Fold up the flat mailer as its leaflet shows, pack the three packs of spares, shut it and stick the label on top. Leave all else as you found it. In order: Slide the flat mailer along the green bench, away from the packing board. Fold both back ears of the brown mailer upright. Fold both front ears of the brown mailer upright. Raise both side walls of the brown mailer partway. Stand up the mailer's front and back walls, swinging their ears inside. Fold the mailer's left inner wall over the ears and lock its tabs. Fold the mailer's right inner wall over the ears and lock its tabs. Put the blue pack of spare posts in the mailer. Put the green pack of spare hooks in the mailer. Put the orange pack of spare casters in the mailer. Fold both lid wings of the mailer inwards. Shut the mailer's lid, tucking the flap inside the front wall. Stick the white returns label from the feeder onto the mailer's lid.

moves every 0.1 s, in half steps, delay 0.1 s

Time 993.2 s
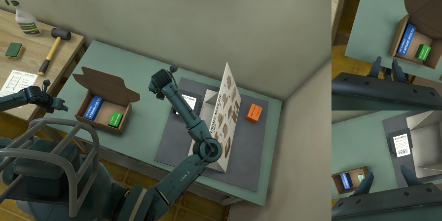C565 R510741384508596526595500469077e548712311 L389781381520596518597483481031e314714332

B502482510
B502478513
B503474515
B503471516
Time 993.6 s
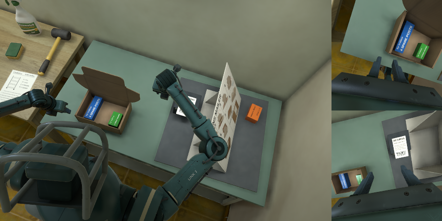C565 R515741384507596526596500473077e556712313 L394781376520596518597483484031e321714324

B504468518
B504466520
B504464521
B504463521
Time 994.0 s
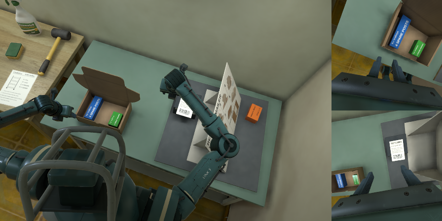C565 R523741385505596527598500479077e568712316 L402781370518596519598483490031e333714314

B505463520
B505465520
B504466519
B504469518
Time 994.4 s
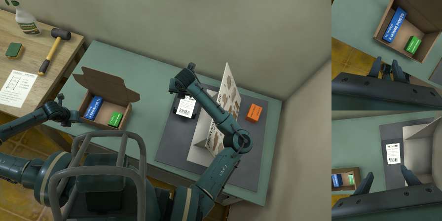C565 R530741386504596527599501484077e577712319 L410781365517596520599483496031e342714306

R500500500 B503471516
B503475515
B502479512
B502484509
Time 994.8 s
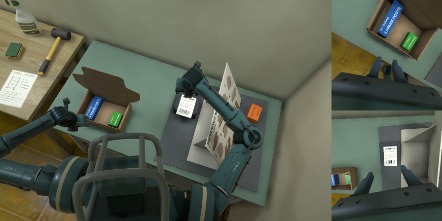C565 R537741387502596527599501489077e588712324 L418781360516596521599483501031e355714296

B501488507
B501493504
hold
hold
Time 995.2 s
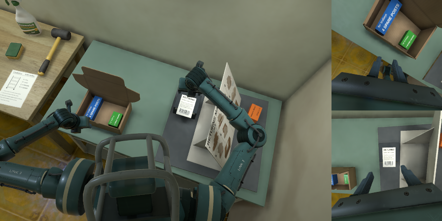C565 R538741388502596527600501491077e591712325 L420781358516596522599483502031e358714294

hold
hold
hold
R542482499501502498500
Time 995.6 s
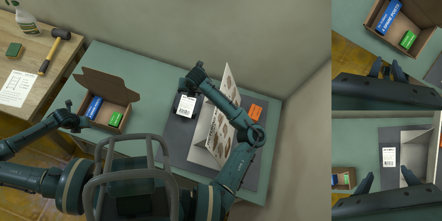C565 R538741388502596527600501491077e591712325 L420781359516596522599483502031e358714294

R585464501504504498500
R604456501505506496500
R601458501505504496500
R597462501505504496500
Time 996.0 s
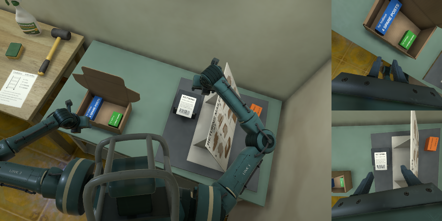C565 R558732388505595530599498488077e600709318 L420781359516596522599483502031e358714294

R597468501504506498500
R594480502504506498500e529486466
R589494503502506497500e526492467
R586510504502508497500
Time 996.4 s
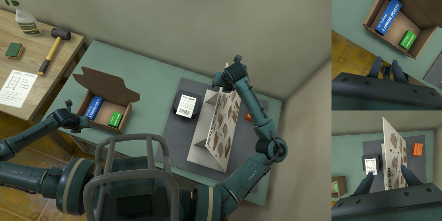C565 R579728389509594532599497483077e606707310 L420781358516596521599483502031e358715294

R580524505504508498500
R576542505503508499500
R573554506503510499500
R569568508503510499500
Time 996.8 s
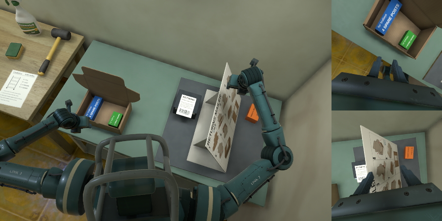C565 R596736390512594533597496477077e611712304 L420781359516596522599483502031e358715294

R565578508502510501500
R565584508502510501500
R563586507502510501500
R563586507502510501500e506524490
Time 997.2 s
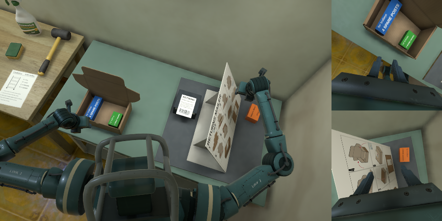C565 R608752392513593534595497470077e613718301 L420781359516596522599483502031e358715294

R562584509502510501500
R565586508502510501500
R565586508502510501500
R564584510502510501500
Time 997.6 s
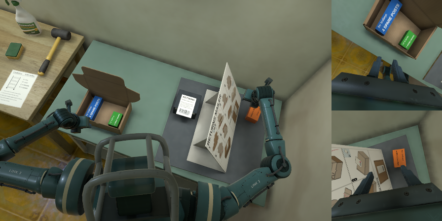C565 R624773394515593533593499462077e613725300 L420781359516596522599483502031e358714294

R562584509502510501500
R562584509503510499500
R558578508503510499500
R535548504
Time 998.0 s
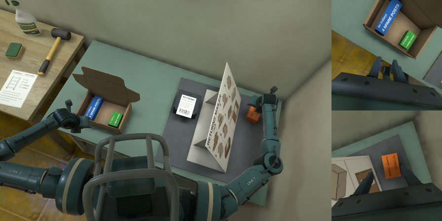C565 R638791396517593533589500455077e609732305 L420781359516596522599483502031e358714294

R511516502
hold
hold
hold
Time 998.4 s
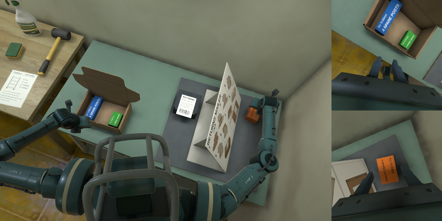C565 R639794396517593533589500455077e608733306 L420781359516596522599483502031e358714294

hold
R499498502
hold
R499498502
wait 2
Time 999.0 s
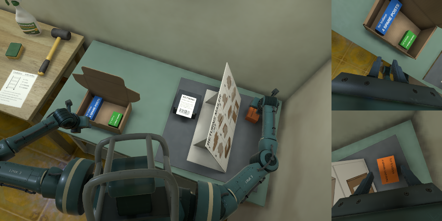C565 R639793396517593533589500455077e608733306 L420781359516596522599483502031e358714294

hold
R502526501500500500497
R503550502
R503554502500500500497
R502542501
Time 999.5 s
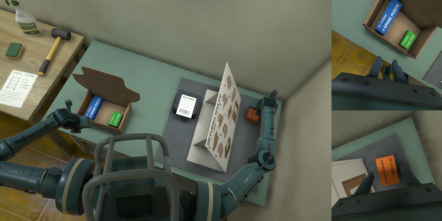C565 R640800396517593533589500455071e605736308 L420781359516596522599483502031e358714294

R500536500500500500497
R500532500
R500520500
hold
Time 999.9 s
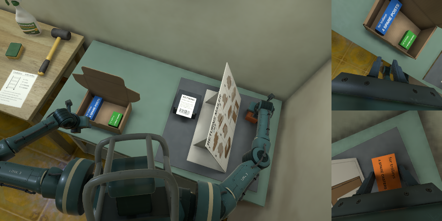C565 R640807396517593533589500455068e602739310 L420781359516596522599483502031e358714294

R500500500
R500500500500500500497
hold
R500500500500500500497
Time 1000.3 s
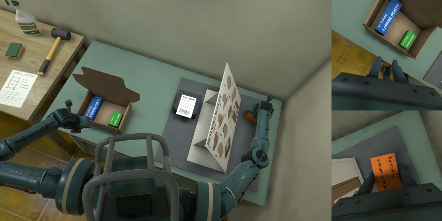C565 R640808396517593533589500455065e602739310 L420781359516596522599483502031e358714294

hold
R500500500500500500497
hold
R500500500500500500497
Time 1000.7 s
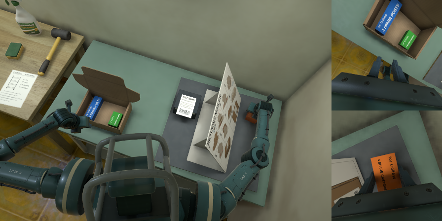C565 R640808396517593533589500455060e602739310 L420781359516596522599483502031e358714294

hold
R500494500
R500470500
R500442500e525470485
R500428500e526462483
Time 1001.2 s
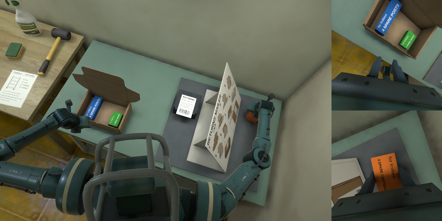C565 R640803396517593533589500455059e603738309 L420781359516596521599483502031e358714294

R500428500
R500430500
R500434500
R500460500
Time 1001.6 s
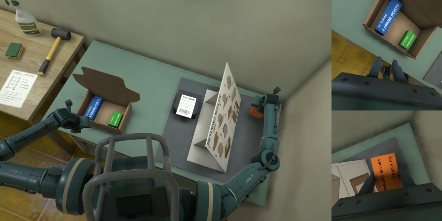C565 R640786396517593533589500455059e609730306 L420781359516596522599483502031e358714294

R500486500
hold
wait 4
R500502500
hold
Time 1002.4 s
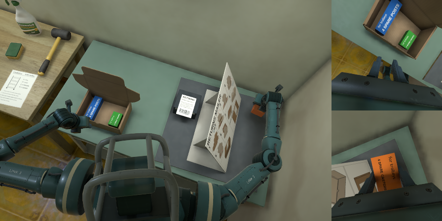C565 R640784396517593533589500455059e609729306 L420781359516596522599483502031e358714294

hold
hold
R468464495500498500500
R439428490502496501500
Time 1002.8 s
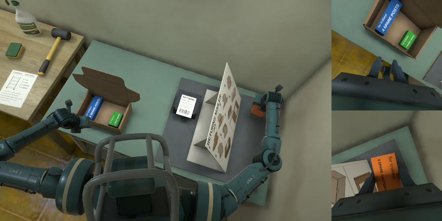C565 R637782396517593533590500455059e610728304 L420781359516596521599483502031e358714294

R429410486502496501500
R429414486
R428414488501496503500e512466488
R428414488
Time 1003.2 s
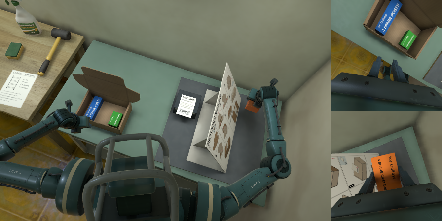C565 R624766394516593535591501458059e614724299 L420781359516596522599483502031e358714294

R429414486499496502500
R426414487499496502500
R425412489501496503500
R427414490501496503500
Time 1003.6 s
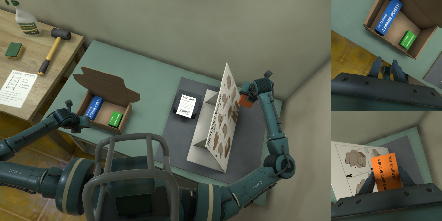C565 R606744390513593536592502461059e614716300 L420781359516596521599483502031e358714294

R427418490
R424420490499498502500e482462522
R419424492
R422432494500498500500
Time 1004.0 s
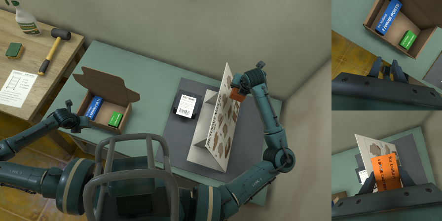C565 R589727388511593536593503462059e610708305 L420781359516596521599483502031e358715294

R451458497
R485486498
hold
hold
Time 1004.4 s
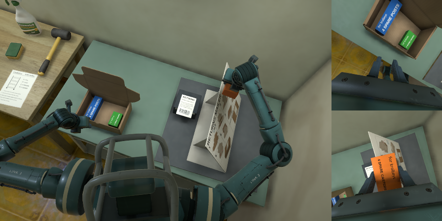C565 R583722387511593536593503463059e608706308 L420781359516596522599483502031e358715294

hold
B500502500
R500500500 B500506499
B499510498
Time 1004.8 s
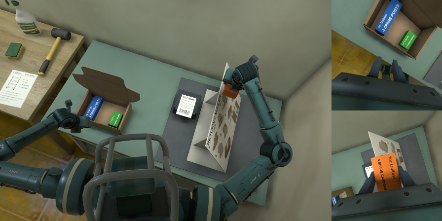C565 R583722387511593536593503463059e607706308 L419781359516596522599483502031e357715295

B499513497
B499516496
B499520496
B498523495
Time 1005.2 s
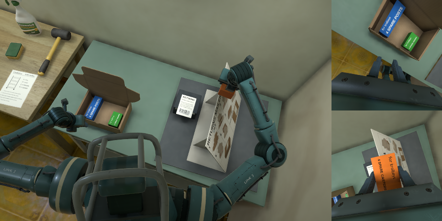C565 R577722387511593536592503462059e600706307 L413781360516596521599483501031e350715297

B498526495
B498529494
B498532493
B498533493
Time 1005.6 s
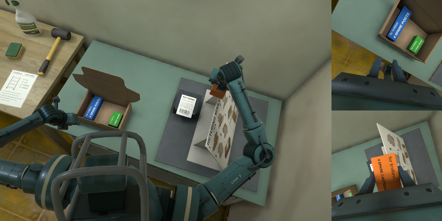C565 R567722387512593535592503460059e589706307 L403781363516596521599483499031e339715301

B498535493
B498537493
B498538492
B498538492
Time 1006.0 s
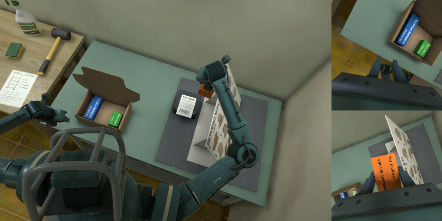C565 R555722387513593535591503458059e578706306 L391781366517596521599483497031e328715304

B498538492
B497538492
B497538492
B498537492
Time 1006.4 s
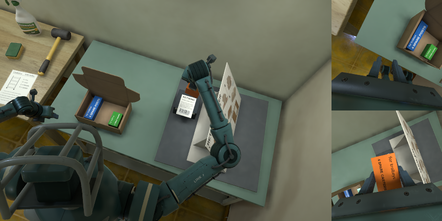C565 R540722387514593535590503456059e559706306 L375781371518596520598483494031e308715312

B498535492
B498534493
B498532494
B498530494
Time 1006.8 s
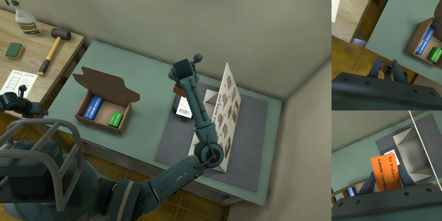C565 R528722388515593535589503454059e545706306 L363781375518596520598483492031e295715318

B498527494
B498524495
B499521496
B499518496
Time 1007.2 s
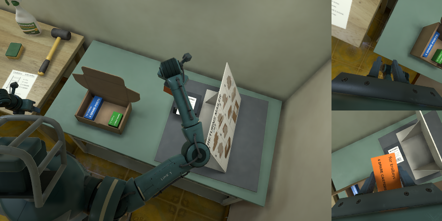C565 R519722388515593534588503453059e535706307 L354781379518596520598483491031e285715322

B499514497
B499511498
B500507498
hold
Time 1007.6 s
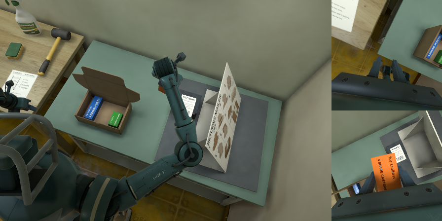C565 R515722389515593534588503452059e531706307 L350781380518596519598483490031e281715323

hold
hold
hold
hold
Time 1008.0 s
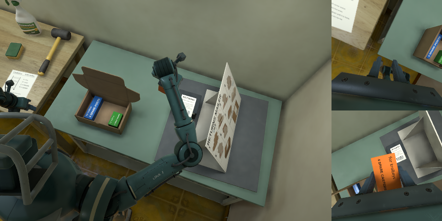C565 R515722389515593534588503452059e530706307 L350781380518596519598483490031e280715324

hold
hold
R464524495500496500500
R424550490500494500500
R411560490499492497500
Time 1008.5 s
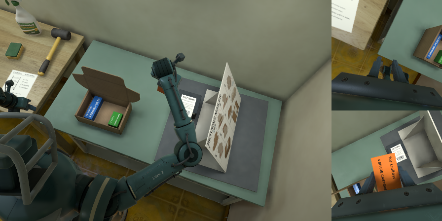C565 R510725388515593534588503453059e530709307 L350781380518596519598483490031e280715324

R411560490499492497500
R411560490500492500500
R414560489500492500500
R414560489498492499500e482516527
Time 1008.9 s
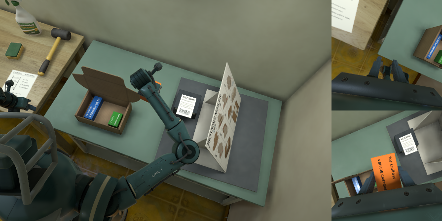C565 R493737386514593535591502458059e529713311 L350781380518596519598483490031e280715324

R413558491498492499500
R411558490500492500500
R411560490500492500500
R413560491498492499500
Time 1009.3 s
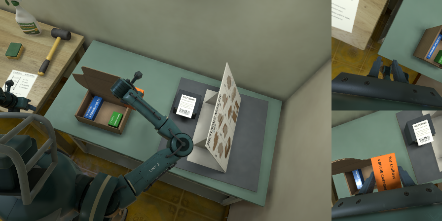C565 R471752383513593535593501464059e522719320 L350781380518596519598483490031e280715324

R415560494498492499500
R419560504500494500500
R423562513500494500500
R428564527e442528540
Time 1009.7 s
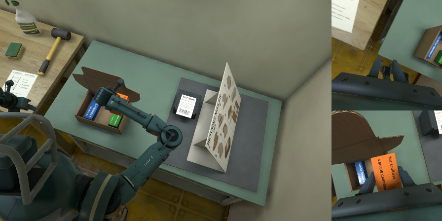C565 R453765383512593535595500469059e511726329 L350781380518596519598483490031e280715324

R431566538e438524538
R436568546
R441566549
R455564541
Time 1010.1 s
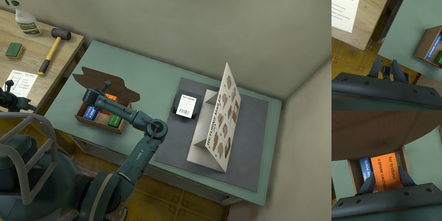C565 R438780391511593535595500470059e497732336 L350781380518596519598483490031e280715324

R469560528
R486562515
R497564505
R500568500e495528492
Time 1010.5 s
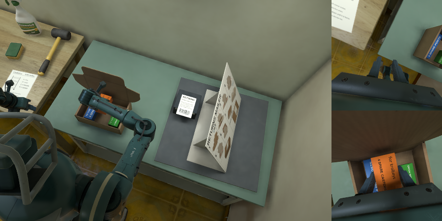C565 R432792397511593535595500470059e491737338 L350781380518596519598483490031e280715324

R501568498e491526495
R501556498
R500542500500498500507
R500522500
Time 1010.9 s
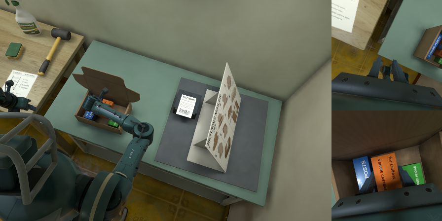C565 R432806396511593535595500470059e489744336 L350781380518596519598483490031e280715324

hold
hold
hold
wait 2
R500462500 L512494514504514498500
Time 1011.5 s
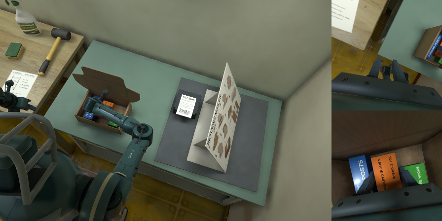C565 R432809396511593536596500471066e489745336 L350781380518596519598483490031e280715324

R502424501 L526490527508530495500
R504408500502496501500 L532488533508534495500
R512410495502490501496e530450504 L532488533508534495500
R527410490502480501500 L532488533509534493500
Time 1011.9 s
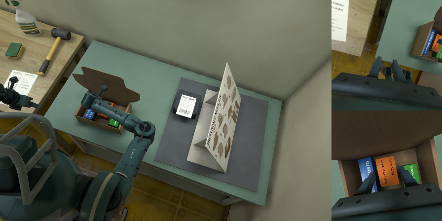C565 R433793396509593537596501473066e494736337 L355779386525595519593481469031e282718330

R538408483503468502494 L532488533509534493500
R547408479505460503500 L533488531509536496500
R550410478505456503497 L531488530509534496500
R551410477505456503500 L530488532509534493500
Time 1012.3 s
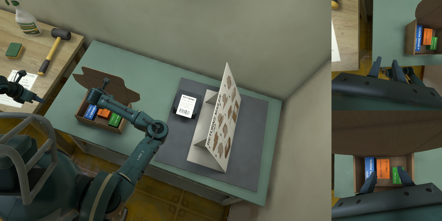C565 R442773392498591541600503498055e510727330 L362776393534592517581481445031e285721336

R551408477507456504496 L530488532509534493500
R551408477507456504500e564462442 L531488530508534495500
R549410476505456503496e552462447 L531488530508534495500
R550410474505454503500 L530488532510534494500
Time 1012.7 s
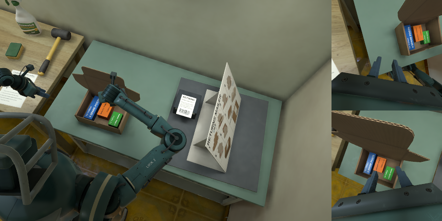C565 R453753387482589542595505531047e523719318 L369773399542590513563481425031e289724343

R549412476505454503496 L528488531510534494500
R549420480505456503500 L529488529508534495500
R547438483505458503497 L529488529508534495500
R546460492505462503500 L530488532508536495500
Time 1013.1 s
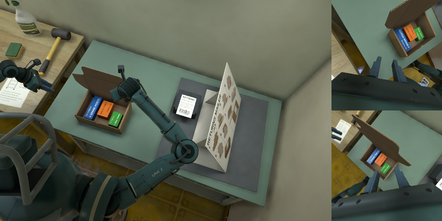C565 R464735382466586538579505560040e530715308 L375771406549587506541484410031e295727350

R544480500503464502497 L531488530509536496500
R539504509503464502500 L529488529510534494500e534504534
R537526517505466503500 L528488531509534493500e535502532
R533550526505470503500 L528490531508534495500
